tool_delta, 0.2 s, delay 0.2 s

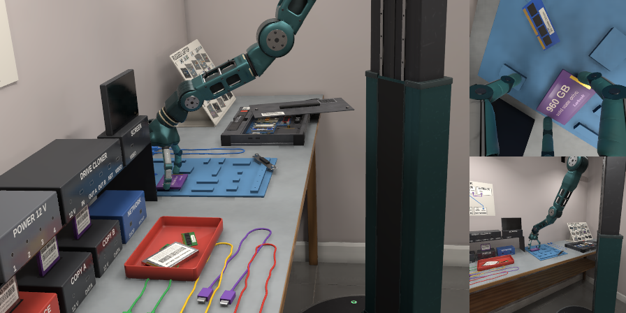R -241 567 1589, -15 99 1, 98 15 -13, 107, tips 0 -58 153, 55 32 153, -55 32 153. Base. Camera 602, -2 31 95, 100 6 0

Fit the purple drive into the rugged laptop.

R500500501500500500496t500509500i500500500m499500500 B500500500
